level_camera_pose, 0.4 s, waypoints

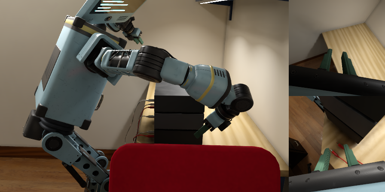R 205 438 878, -49 78 39, 62 -1 79, 37. L -34 203 1727, 45 66 60, 79 1 -61, 26. Base. Camera 551, 0 32 95, 100 1 0
R551609470451578539562499579037 L491551682545566560579501439026 B500500500

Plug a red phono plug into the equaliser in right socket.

R549618467441578521533500594037
